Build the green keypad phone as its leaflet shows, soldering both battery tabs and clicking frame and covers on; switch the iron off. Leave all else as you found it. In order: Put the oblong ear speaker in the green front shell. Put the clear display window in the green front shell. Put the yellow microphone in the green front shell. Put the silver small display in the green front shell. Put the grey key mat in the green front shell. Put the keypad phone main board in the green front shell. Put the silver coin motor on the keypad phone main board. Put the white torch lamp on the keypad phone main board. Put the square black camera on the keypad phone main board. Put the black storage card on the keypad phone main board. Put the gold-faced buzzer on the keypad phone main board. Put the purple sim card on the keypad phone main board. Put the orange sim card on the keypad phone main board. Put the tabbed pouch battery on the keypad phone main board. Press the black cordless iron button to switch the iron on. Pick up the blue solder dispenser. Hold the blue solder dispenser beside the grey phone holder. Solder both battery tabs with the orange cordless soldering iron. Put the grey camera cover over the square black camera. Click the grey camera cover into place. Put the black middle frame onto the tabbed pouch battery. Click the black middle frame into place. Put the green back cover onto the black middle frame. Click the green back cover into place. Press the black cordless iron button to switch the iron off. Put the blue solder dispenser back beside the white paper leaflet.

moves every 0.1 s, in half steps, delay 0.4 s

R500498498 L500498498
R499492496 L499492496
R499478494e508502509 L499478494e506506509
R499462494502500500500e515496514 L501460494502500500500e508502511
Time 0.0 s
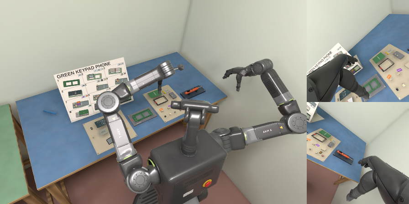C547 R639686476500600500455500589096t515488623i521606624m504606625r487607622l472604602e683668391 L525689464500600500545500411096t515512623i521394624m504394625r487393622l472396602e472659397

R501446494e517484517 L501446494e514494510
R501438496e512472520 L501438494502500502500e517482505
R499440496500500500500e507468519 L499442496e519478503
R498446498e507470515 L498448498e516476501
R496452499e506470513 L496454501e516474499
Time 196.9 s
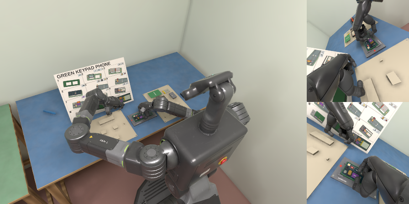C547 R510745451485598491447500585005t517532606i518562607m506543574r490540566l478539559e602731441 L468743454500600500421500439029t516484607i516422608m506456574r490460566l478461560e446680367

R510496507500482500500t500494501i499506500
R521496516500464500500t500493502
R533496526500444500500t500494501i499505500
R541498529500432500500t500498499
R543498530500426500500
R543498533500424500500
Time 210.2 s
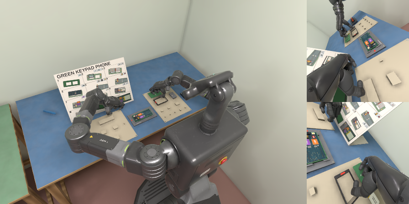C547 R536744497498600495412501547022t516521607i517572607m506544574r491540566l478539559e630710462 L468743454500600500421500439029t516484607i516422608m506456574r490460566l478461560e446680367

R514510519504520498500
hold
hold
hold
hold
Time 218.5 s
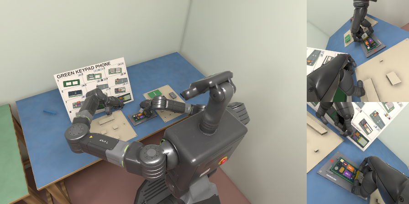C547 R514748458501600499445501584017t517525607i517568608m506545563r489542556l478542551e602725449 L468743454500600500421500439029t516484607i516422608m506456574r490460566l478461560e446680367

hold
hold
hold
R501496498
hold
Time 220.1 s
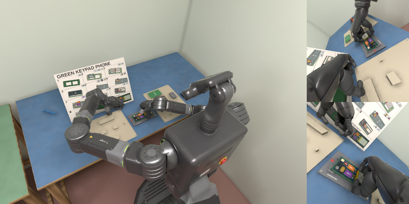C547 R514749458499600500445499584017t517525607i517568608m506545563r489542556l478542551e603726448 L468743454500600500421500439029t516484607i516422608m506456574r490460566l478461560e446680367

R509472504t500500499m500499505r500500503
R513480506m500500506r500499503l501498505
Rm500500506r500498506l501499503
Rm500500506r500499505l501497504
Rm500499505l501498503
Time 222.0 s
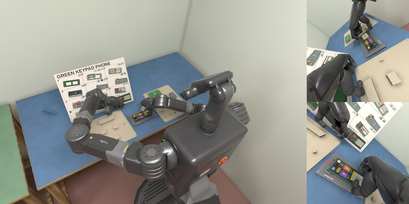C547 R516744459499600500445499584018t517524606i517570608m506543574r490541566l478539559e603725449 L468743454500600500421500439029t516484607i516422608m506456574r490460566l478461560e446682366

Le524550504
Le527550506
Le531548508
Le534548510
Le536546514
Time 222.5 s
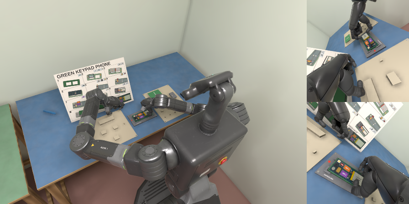C547 R516744459499600500445499584018t517524606i517570608m506543574r490541566l478539559e603725450 L468743454500600500421500439029t516484607i516422608m506456574r490460566l478461560e450694365

Le533540515
hold
hold
hold
R515480507 L492480490500494500500t501498500i500501500
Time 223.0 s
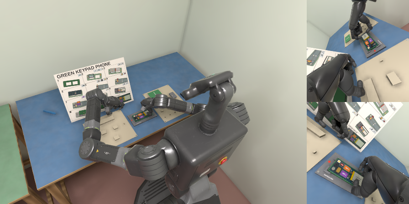C547 R516744459499600500445499584018t517524606i517570608m506543574r490541566l478539559e603725449 L468743454500600500421500439029t516484607i516422608m506456574r490460566l478461560e457706367

R531466518499500502500 L481464478500486500500t501492500i500507500
R561464535498500503500 L457460456498476499500t502488500i501511500
R584476547497500505500e588484522 L441472436497470498500t501489500i501512500
R602488559497502505500e614480519 L425486421495464497500i501505500
R606494564497500505500 L422494418498464496500i500504500
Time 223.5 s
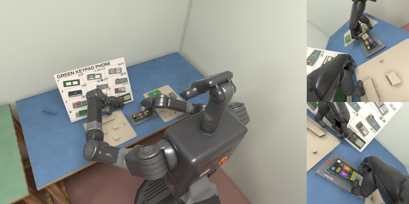C547 R516743459499600500445499584018t517524606i517570608m506543574r490541566l478539559e603725450 L467743454500600500421500438029t516483607i516422608m506456574r490460566l478461560e459709368

R605498563497500505500 L420498417498464496500t500506499i501503499r500500499l501500499
R606498564497500505500 L418498416498464496500t500505500i500502500r500500501l501500500
R607498562 L417498415496464495500t500499500r500500501
R606498561498500503500 L420500417496464495500t500498499i500502499r500500499
R606498561497500505500 L420500417498464496500t500499500i500500499r500500499
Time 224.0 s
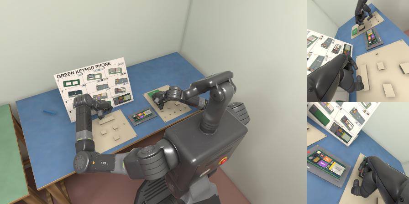C547 R535738470496600498446499584018t517524606i517570608m506543574r490541566l478539559e624721454 L453737439502600498439500421010t517470607i517434608m506456574r490460566l478461560e453708351

R605498563497502505500 L420500415498464496500t500499500i500501500
R605498563497502505500 L418498416498464496500t500497499i500502499m500500499r500500499l500500499
R605498563497500505500e590412479 L418498416498464496500t500499500i500501500m500500501r500500501l499500500
R605498563497500505500 L418498416499464494500t500499500i500499500m500500501r500500501l500500501
R603498562497500505500 L418498416500464496500l500500501
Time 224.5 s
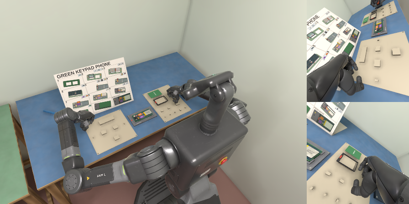C547 R560738485492600495446499584018t517524606i517570608m506543574r490541566l478539559e653710451 L433737420507600497465500406010t517472606i518437607m506456574r490460566l479461560e449705331

R598500559 L417500415500462496500
R588500552498500503500 L418500416499462497500
R568504542498502503500 L417500415499464494500
R550508533 L417500415499464494500
R527508517 L419500419500464496500
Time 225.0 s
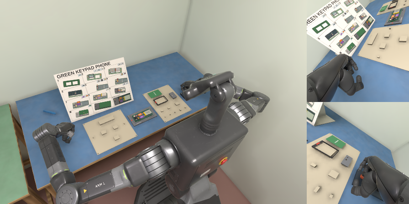C547 R585738500488599493446500584018t517524606i517570608m506543574r490541566l478539559e674690446 L414737400511599500495500400008t517470606i518437607m506457574r490460566l479461560e449699315

L424500422499466497500
R502500501 L435502434499472497500
L448502447499478497500
L469500470501486498500
L487500487
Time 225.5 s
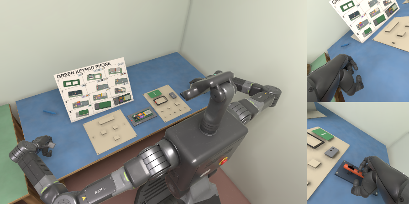C547 R600739509485599491447499585018t517524606i517570608m506543574r490541566l478539559e679677444 L394737380515599504525500403008t517470606i518436607m506457574r490460566l478461560e450694306

hold
hold
hold
hold
hold
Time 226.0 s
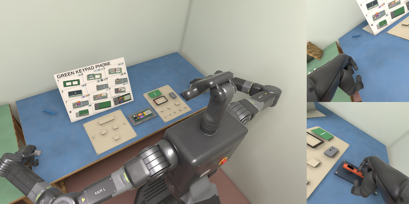C547 R600739509486599492447500585018t517524606i517570608m506543574r490541566l478539559e680676444 L383738369516598507540500409008t517470606i518436607m506457574r490460566l478461560e450692305

R499500502 L501498503
R497502501
hold
R500500500
hold
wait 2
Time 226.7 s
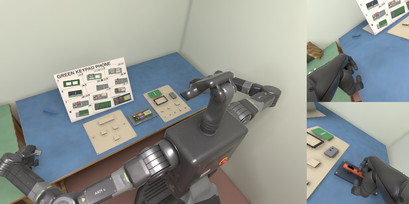C547 R600740509486599492447500585018t517524606i517570608m506543574r490541566l478539559e679677444 L383738369516598507540500409008t517470606i518436607m506457574r490460566l478461560e450692305

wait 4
R501502503
R502506504
R502510504498498499500
R502510501
R502510501
R502508501
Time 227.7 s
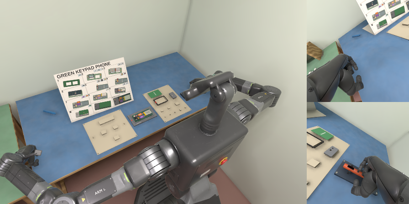C547 R600740509486599492447500585018t517524606i517570608m506543574r490541566l478539559e679677444 L383738369516598507540500409008t517470606i518436607m506457574r490460566l478461560e450692305

R502508501
R500502500
R500496500i499501500
R500490500
R502488501
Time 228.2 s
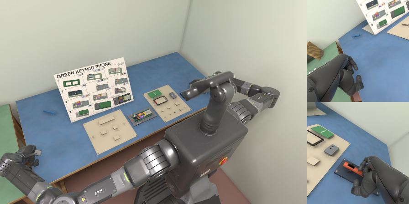C547 R600742510486599491446500584018t517524606i517570608m506543574r490541566l478539559e679679444 L383738369516598507540500409008t517470606i518436607m506457574r490460566l478461560e450692305

R501486503
R501486503
R499484502
R500488500
hold
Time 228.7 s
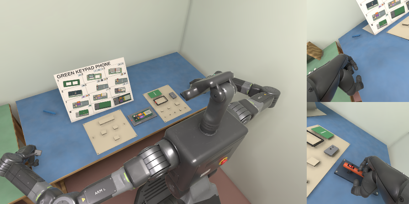C547 R600741510486599491446500584018t517524606i517570608m506543574r490541566l478539559e679679444 L383738369516598507540500409008t517470606i518436607m506457574r490460566l478461560e450692305

hold
R500498500
R502490501
R502482501
R502484501
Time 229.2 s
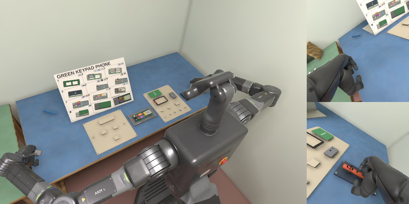C547 R600738510486599491446500584018t517524606i517570608m506543574r490541566l478539559e679677444 L383738369516598507540500409008t517470606i518436607m506457574r490460566l478461560e450692305

R500492500
hold
hold
Rt500500501i500501502m500500501
Rt501495509i499508511m499501512r500499505l501500501
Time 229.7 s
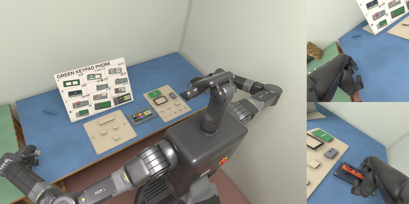C547 R600736510486599491446500584018t517524606i517570608m506543574r490541566l478539559e680675444 L383738369516598507540500409008t517470606i518436607m506457574r490460566l478461560e450692305

Rt502482517i501521517m498512533r500499523l501498515
Rt499471515i502526513m498541546r497524549l499510538
Rt500472507i504521505m499554537r497560548l494542546
Rt498483500i504510500m500543515r498559528l492562527
Rt498493499i503506499m500526502r500540504l494551503
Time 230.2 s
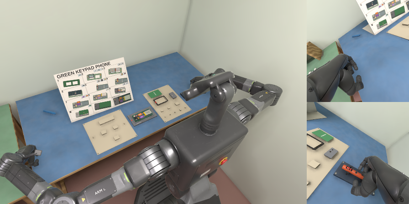C547 R600736510486599491446500584024t518520612i516577616m506543582r490539570l479539561e680675444 L383738369516598507540500409008t517470606i518436607m506457574r490460566l478461560e450692305

Rt498497499m500512499r501516498l500521495
Rr500507498l500509495
Rr500503499
R500496500t499509502i500496501m500496500r500497500l500497501
R499484502t500515502i500490501m500490500r500491500l500493504
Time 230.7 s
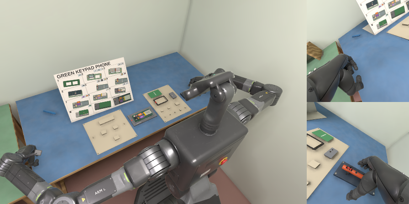C547 R600736510486599491446500584096t516489623i521603625m504603626r487602623l472598605e680675444 L383738369516598507540500409008t517470606i518436607m506457574r490460566l478461560e450692305

R499476502t500516501i500489500m500488500r500488500
R501480503t500512500i500492499m500488500r500489500l500496502
Rt500510500i500491500m500488500r500488500l501493503
R500498500499500502500t500512500i500488500m500488500r500488500l501490503
R500500500t500514500i500488500m500488500r500488500l500490502
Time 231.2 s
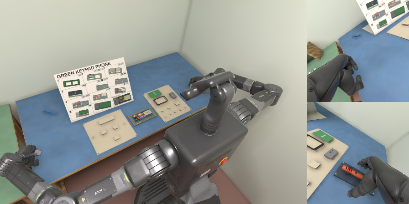C547 R600734510486599491446500584083t515499625i521596626m504599625r487599622l472598606e680674444 L383738369516598507540500409008t517470606i518436607m506457574r490460566l478461560e450692305

Ri500490500m500488500r500488500l500489500
Rt500503500i500492500r500492500l500492500
Rt500502499i500497499m500499499r500494500l500492500
Rt500498500i500498500m500499500r500499500l500499500 B500501498
Rr500497500l500496500 B499507490
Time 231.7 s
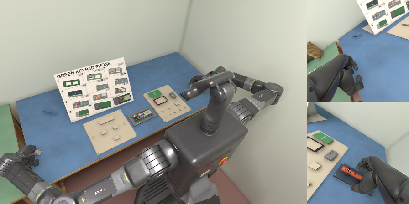C547 R600732510486599490446500584046t515519625i521580625m504580625r487580622l473584610e680673444 L383738369516598507540500409008t517470606i518436607m506457574r490460566l478461560e450692305

Rt500503500i500497500m500498500 B498516478
Rt500501500i500499500m500499500r500499500l500500499 B497526463
Rt500502500i500499500r500499500l500498500 B497535451
Rt500505499i500497500m500498500 B496544440
Rt500502500i500497500m500497500l500498500 L496502500 B496550432
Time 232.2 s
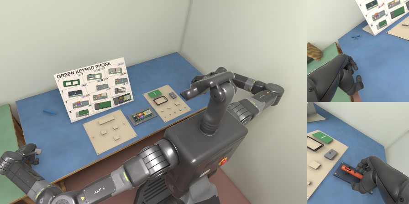C547 R601733509485598490447500585039t515520624i521574625m504574625r487573622l473576609e680672443 L383737370516598507540500408008t517470606i518436607m506457574r490460566l478461560e449692305

Rt500503500m500499500 B496554425
Rt500499500m500499500 B496556422
B496556421
B496556422
B496553426
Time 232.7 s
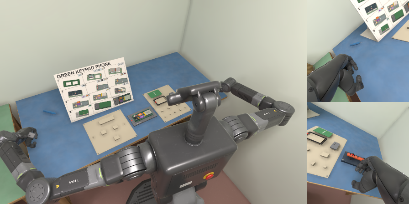C547 R613732487484598494466500594031t515524624i521570625m504571625r487571622l472573609e677673410 L371737397517598504520500402008t517470606i518436607m506457574r490460566l478461560e425692317

B496547434
B497542442
R504502502500500500500 B497534453
B498525465
B498514479
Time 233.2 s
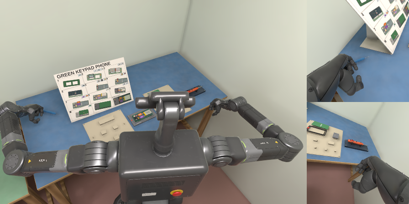C547 R621732454483599499493500600032t515524624i521570625m504571625r487571622l472573609e663672363 L364738434518598499492500400008t517470606i518436607m506457574r490460566l478461560e394692344

R506502502
hold
hold
hold
hold
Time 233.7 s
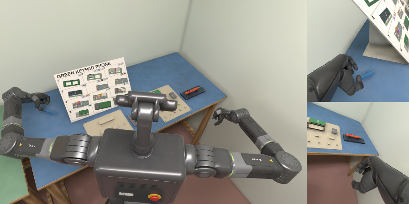C547 R622732439483599501506500600032t515524624i521570625m504571625r487571622l472573609e649672340 L364738453517598496479500402008t517470606i518436607m506457574r490460566l478461560e381692362

hold
hold
hold
L502520502
L500542502
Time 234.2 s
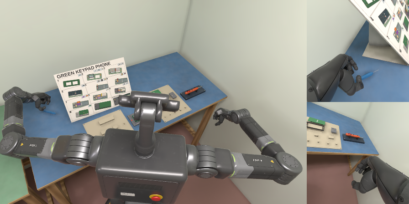C547 R623733439483599501506500600032t515524624i521570625m504571625r487571622l472573609e649672339 L365738453517598496479500402008t517470606i518436607m506457574r490460566l478461560e381692362

L498556502
L498550504
L498532502
hold
L500498500
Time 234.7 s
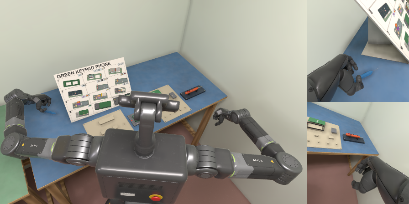C547 R623733439483599501506500600032t515524624i521570625m504571625r487571622l472573609e649673339 L365741453517598496479500402008t517470606i518436607m506457574r490460566l478461560e382694362

hold
hold
hold
hold
hold
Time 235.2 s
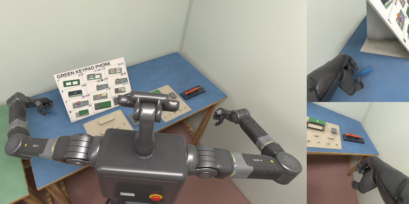C547 R623733439483599501506500600032t515524624i521570625m504571625r487571622l472573609e649673339 L364748453517598496479500402008t517470606i518436607m506457574r490460566l478461560e383697364

hold
hold
hold
L500510500
L500522500500502500500
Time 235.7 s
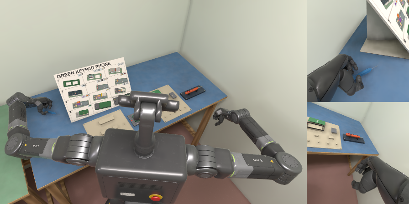C547 R623733439483599501506500600032t515524624i521570625m504571625r487571622l472573609e649673339 L364748453517598496479500402008t517470606i518436607m506457574r490460566l478461560e383697364

L500526500
L500520502
L500510502
hold
hold
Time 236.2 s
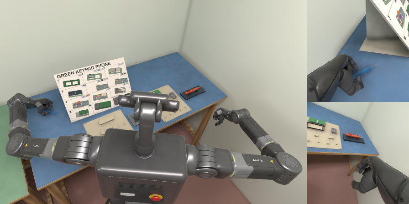C547 R623733439483599501506500600032t515524624i521570625m504571625r487571622l472573609e649673339 L364750453517598496479500402008t517470606i518436607m506457574r490460566l478461560e384698364

Lt500497500i500502500
Lt500495500i500505500
hold
Li500505500
Lt500501499i500501499l500500499
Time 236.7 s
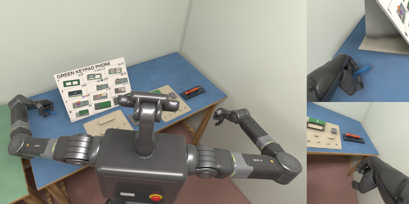C547 R623733439483599501506500600032t515524624i521570625m504571625r487571622l472573609e649673339 L364753453517598496478500402008t517470606i518437607m506457574r490460566l478461560e385699365

Lt501499498i501503498m500500498r500500498l501500498
Lt501496497i501505497m500500497r500500497l501500497
Lm500500497r500500497
Lt501494498i501505498m500500497r500500497l501500497
Lt500496499m500500497r500500497
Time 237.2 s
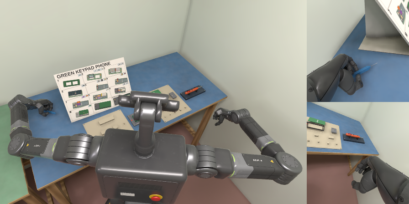C547 R623733439483599501506500600032t515524624i521570625m504571625r487571622l472573609e649673339 L364753453517598496478500402004t517467606i518440608m506457574r490460566l478461560e385699365

Lt500497499i500503499m500500497r500500497l500500498
Lm500500497r500499498l500499498
hold
hold
L500486500
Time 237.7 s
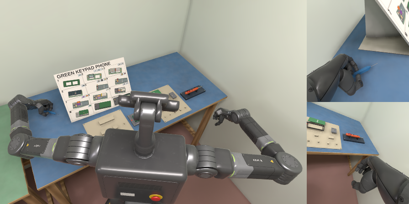C547 R623733439483599501506500600032t515524624i521570625m504571625r487571622l472573609e649673339 L364753453517598496478500402002t518466606i519442607m506456569r490460561l479461555e385699365

L500470500
L500448500
L502436500t501496499i501504499r499499499
L502432500t500495498i501505498m500499499l500499499
L502440500t500494498i501506497m500499498r500499498
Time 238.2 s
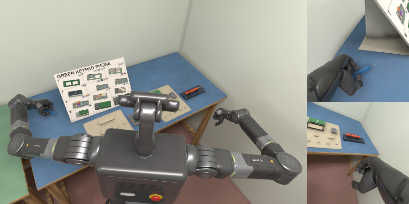C547 R623733439483599501506500600032t515524624i521570625m504571625r487571622l472573609e649673339 L364752453517598496478500402002t518466606i518442607m506456567r490459560l479460554e385699365

L500462500m500499498r500499498l500499498
Lm500500498r500499498
Lm500500498r500499498
Ll500500499
hold
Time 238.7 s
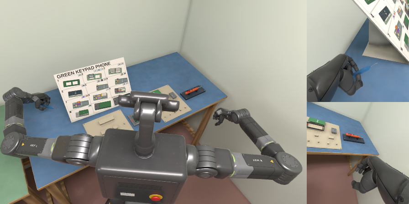C547 R623733439483599501506500600032t515524624i521570625m504571625r487571622l472573609e649673339 L364738453517598496478500402002t518465606i518442608m506455565r490458558l478459553e382693363

B500498503
B501492512
B503482525
B506473539
B508464551
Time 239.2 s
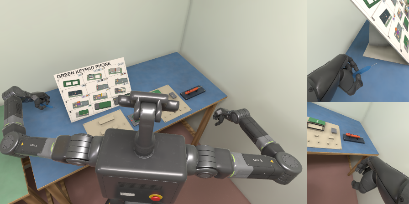C547 R623733439483599501506500600032t515524624i521570625m504571625r487571622l472573609e649673339 L364737453517598496478500402002t518465606i518442608m506455563r490457556l478458551e381693363

B510457561
B511452569
B512449575
B513446579
B513446579
